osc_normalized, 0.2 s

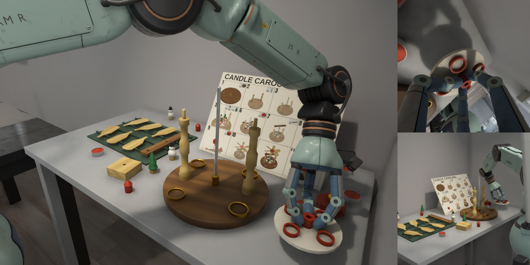R 386 -452 70, -51 -14 -85, -82 -21 53, 12, tips 0 -11 133, 14 6 147, -15 6 148. Base. Camera -28 -480 399, 76 50 -40, 55 -83 1

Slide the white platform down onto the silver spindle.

[0.004, 0.088, 0.294, 0.009, 0.006, 0.001, 1.00, 0.000, 0.000, 0.000, 0.000, 0.000, 0.000, 0.000, 0.000, 0.000, 0.000, 0.000, 0.000]
